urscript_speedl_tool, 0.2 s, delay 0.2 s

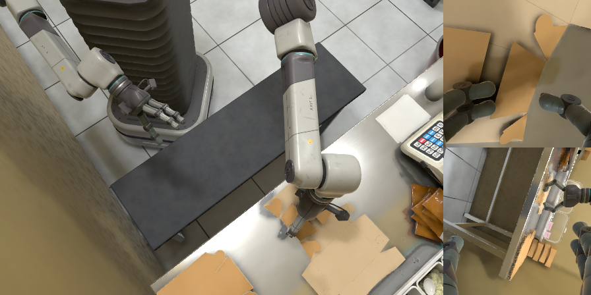R -138 810 322, 71 39 -59, 48 -88 0, 126, tips 0 -75 146, 12 74 147, -12 74 147. L 198 856 100, -15 95 -27, -54 -31 -78, 45, tips 0 32 130, 12 -31 130, -12 -31 130. Camera 869, 1 95 32, 100 -1 0

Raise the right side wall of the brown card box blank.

speedl(in_tool([0.000, 0.000, 0.000, 0.00, 0.00, 0.00]), a=5) # right
rq_move(0) # right
set_thumb([0.000, 0.000, 0.000]) # right
set_index([0.000, 0.000, 0.000]) # right
set_middle([0.000, 0.000, 0.000]) # right
speedl(in_tool([-0.006, 0.021, -0.018, 0.00, 0.00, 0.00]), a=5) # left
rq_move(162) # left
set_thumb([0.000, 0.000, 0.000]) # left
set_index([0.000, 0.000, 0.000]) # left
set_middle([0.000, 0.000, 0.000]) # left
